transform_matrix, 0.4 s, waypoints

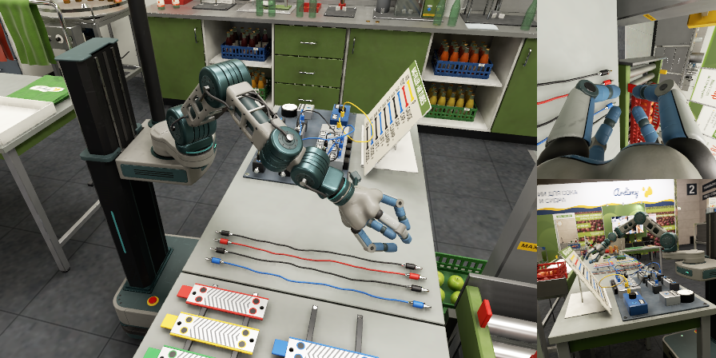R 754 -385 975, 80 -3 -60, 39 -73 56, 35, tips 0 -27 158, 27 0 157, 0 27 157, -27 0 158. Base. Camera 572 -1043 1584, -14 80 -59, 99 17 -1
matrix: 0.462 0.392 0.796 0.754 0.680 -0.733 -0.034 -0.385 0.570 0.557 -0.605 0.975; gripper: 0.035; thumb: 0.000 -0.027 0.158; index: 0.027 0.000 0.157; middle: 0.000 0.027 0.157; ring: -0.027 0.000 0.158
base: 0.000 0.000 0.000

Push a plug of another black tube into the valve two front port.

matrix: 0.461 0.350 0.815 0.776 0.675 -0.735 -0.066 -0.417 0.576 0.581 -0.575 0.957; gripper: 0.036; thumb: 0.000 -0.028 0.157; middle: 0.000 0.028 0.157
